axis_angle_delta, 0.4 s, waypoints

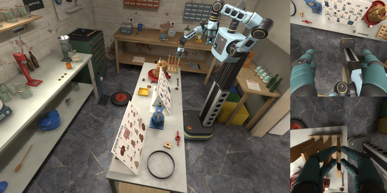R 338 -428 174, 0 0 -100, -97 24 0, 7, tips 19 -11 131, 19 12 131, -19 11 131, -19 -11 131. L 369 258 645, 0 0 -100, 0 -100 0, 112, tips 19 66 131, 19 -66 131, -19 -66 131, -19 66 131. Base. Camera 875 1337 1022, -5 -75 -66, -100 2 6

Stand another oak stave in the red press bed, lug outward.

right position: 0.0 0.1 4.5; rotation: 0.02 0.01 1.00 1.5; gripper: 0.0; thumb: 0.0 0.8 -0.3; index: 0.0 -1.3 -0.6; middle: 0.0 -1.2 -0.5; ring: 0.0 1.2 -0.5
left position: 0.0 0.0 0.0; rotation: -0.27 -0.96 0.00 0.1; ring: 0.0 0.0 0.0
base: 0.0 0.0 0.0
